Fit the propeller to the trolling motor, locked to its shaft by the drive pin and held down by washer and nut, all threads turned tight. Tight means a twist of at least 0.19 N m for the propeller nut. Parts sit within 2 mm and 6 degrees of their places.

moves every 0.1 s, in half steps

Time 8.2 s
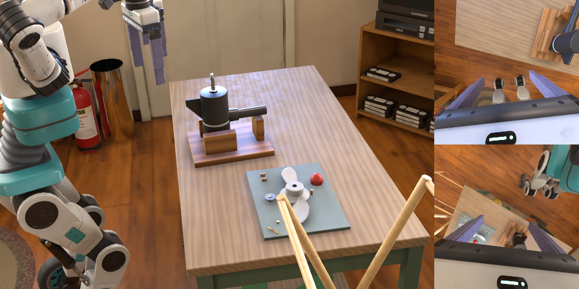C531 R446636570500600500451500587128e390583521 L435661675500600500549500413128e378604722

hold
B504500503
B516500511
B531501522
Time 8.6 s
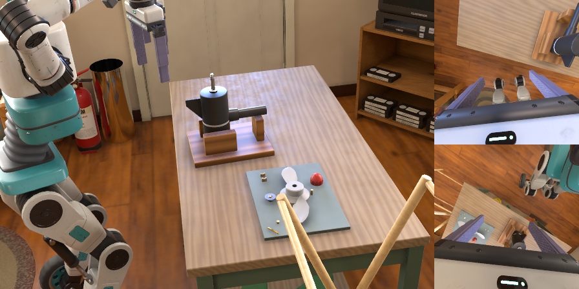C531 R450636574501600500449500586128e394583523 L437661679501600500551500414128e379604724

B544501532
R506502506 L503504505 B553502539
B557502542
B557502542
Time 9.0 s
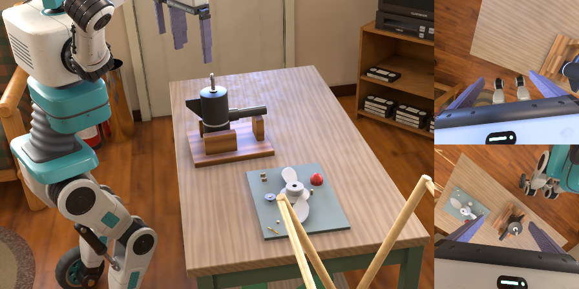C531 R475637601500600500439500579128e423583542 L450661703500600500561500421128e385604740

B552502538
B543502531
B530501522
B515500512
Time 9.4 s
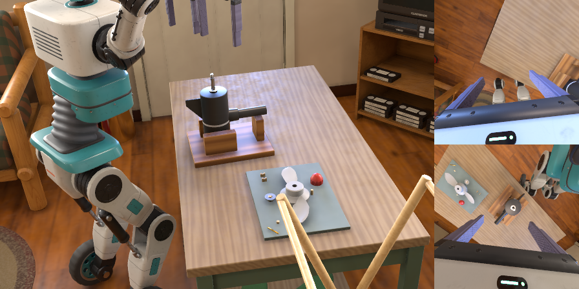C531 R492637623500600500433500574128e447583561 L457661722500600499568500426128e390604755

R496498493
hold
L499498498
hold
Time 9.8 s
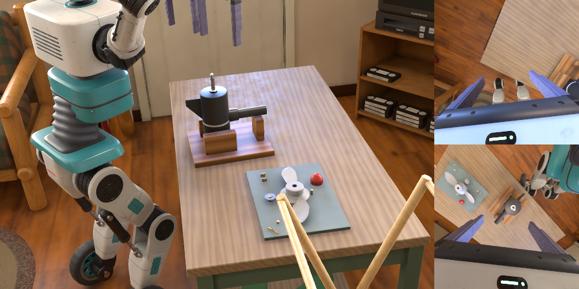C531 R491636622500600500433500574128e448583562 L457661722500600500568500426128e390604755

hold
hold
R499498498
R501486495500498500500e509510495
R504478486500494500490e518522487
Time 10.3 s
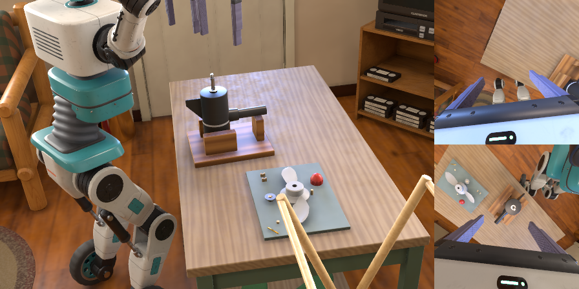C531 R491635621500600500432500573128e449584561 L457661722500600500568500426128e390604755

R509504460500482500500e520548467
R515540435500472500480e502558452
R517560423500466500500e477550453
R516564421498464501479e464540458
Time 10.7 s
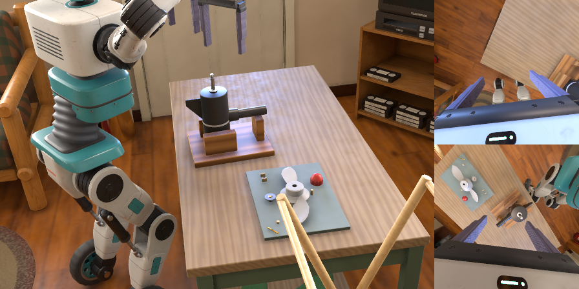C531 R494639612500600501422499562110e449595552 L457661722500600500568500426128e390604755

R518564420497462499500e466544462
R519564417499462498490e469550463
R518564415500464500500e469548467
R519564417497464499490e467538475
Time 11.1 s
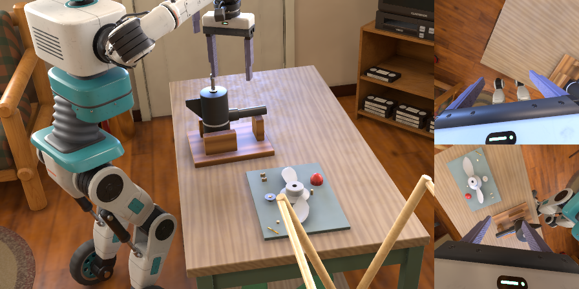C531 R498655592500600501406499535089e442605544 L457661722500600500568500426128e390604755

R519564417497464499500
R517564418497464499491
R519562417499464498500
R518562415499464498490
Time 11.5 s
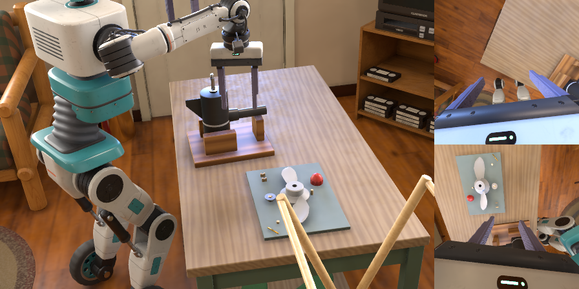C531 R502669574500600501400500507070e435612540 L457661722500600500568500426128e390604755

R519564417497464499500
R519564417497464499491
R517562418499464498500
R517562418499464498490
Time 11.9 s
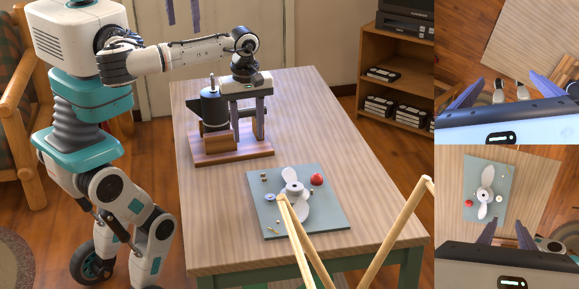C531 R506683556499600501402500480051e433617539 L457661722500600500568500426128e390604755

R520562419499462498500
R520562419499462498490
R520562419497464499500
R519562422497464499493
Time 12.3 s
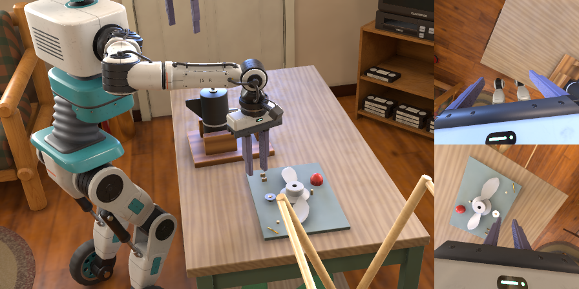C531 R510697538499600501411500454031e436622538 L457661722500600500568500426128e390604755

R518558427499466498500
R515550435499470498496
R512538449499476498500
R510528462499482498500
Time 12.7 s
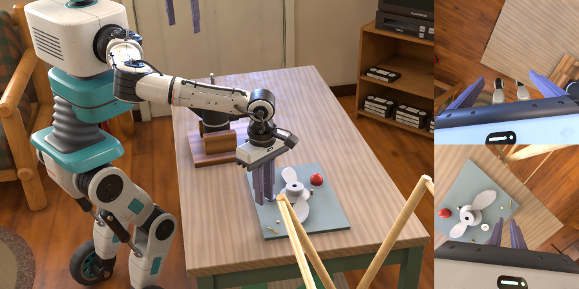C531 R513709524500600501424500435020e441627538 L457661722500600500568500426128e390604755

R506518475497490499500
R503510485497494499500
R503504494
hold
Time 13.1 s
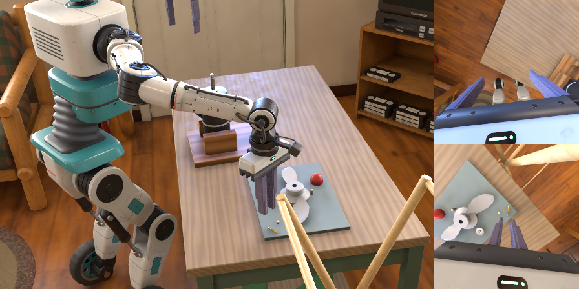C531 R514711520500600500428500431020e443628539 L457661722500600500568500426128e390604755

hold
hold
hold
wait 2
R499522498
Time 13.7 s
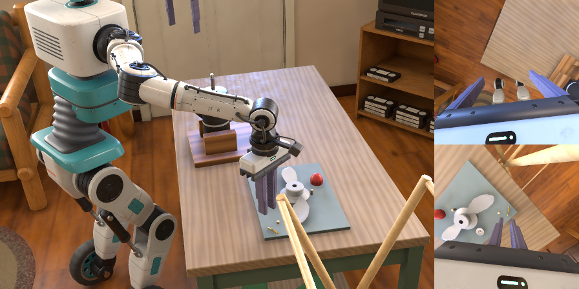C531 R514712520500600500428500431020e443628539 L457661722500600500568500426128e390604755

R499544498
R499552498
R497550499
R499540498
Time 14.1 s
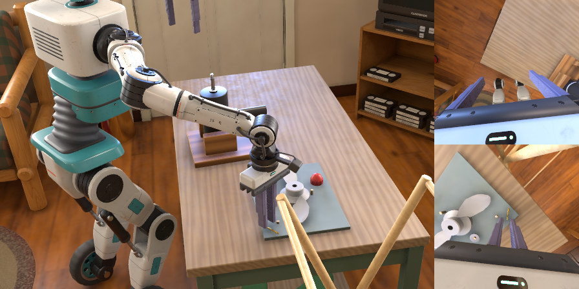C531 R514723520500600500428500431020e445631539 L457661722500600500568500426128e390604755

R500528500
R500514500
hold
R500502500
R500502500500500500480
hold
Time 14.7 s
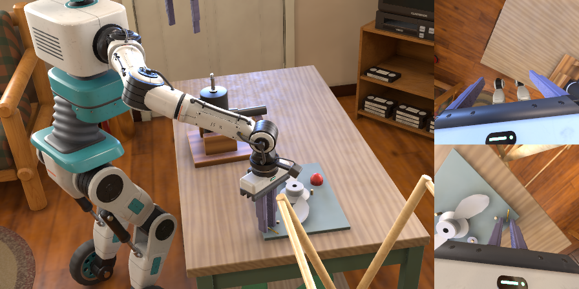C531 R514725520500600500428500431020e446633539 L457661722500600500568500426128e390604755

hold
hold
hold
hold
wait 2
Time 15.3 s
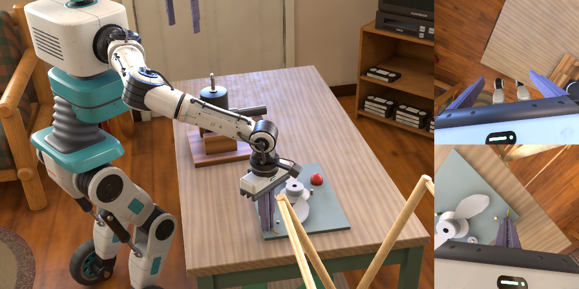C531 R514725520500600500428500431003e446633539 L457661722500600500568500426128e390604755

R500480504500502500500
R498456513500504500500
R490442538501512502500
R487438565501522502500
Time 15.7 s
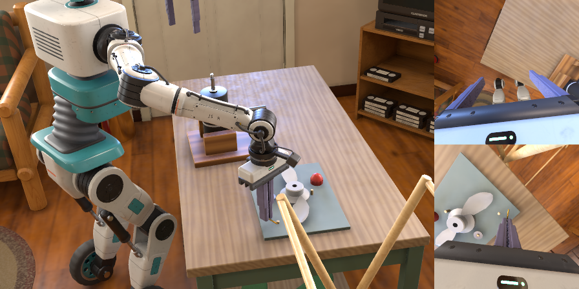C531 R513718524500600500425500434003e442629538 L457661722500600500568500426128e390604755

R485438578500526500500
R483438582500528500500
R481436583503528501500
R484436584503528501500e484482500
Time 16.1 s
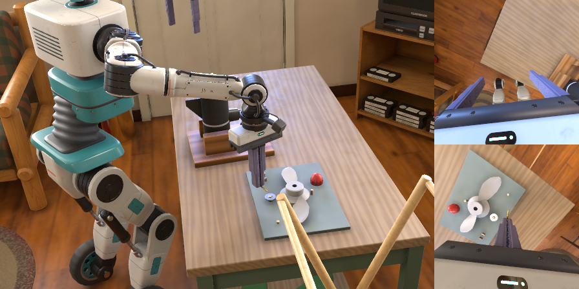C531 R510703541501600499413500451003e435622538 L457661722500600500568500426128e390604755

R485436585501528502500e491486501
R485436585501528502500
R484438584503528501500
R484438584503528501500
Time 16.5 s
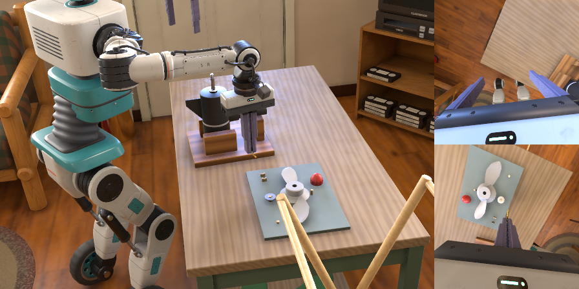C531 R506689560501600499405501470003e434618538 L457661722500600500568500426128e390604755

R484436584501528502500
R484436584501528502500
R484438584503528501500
R484438584503528501500
